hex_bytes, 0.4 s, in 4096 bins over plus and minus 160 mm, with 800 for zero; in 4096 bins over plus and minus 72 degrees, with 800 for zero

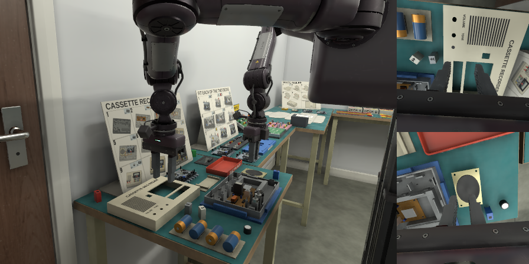R 214 318 929, -1 100 0, 61 0 79, 19. L -87 295 683, 0 100 0, -87 0 49, 39. Base. Camera 1183, 1 24 97, 100 -3 0

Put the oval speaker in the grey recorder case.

8438758327FB7F478BD4B7FC7FF7FE800800800A49800800800
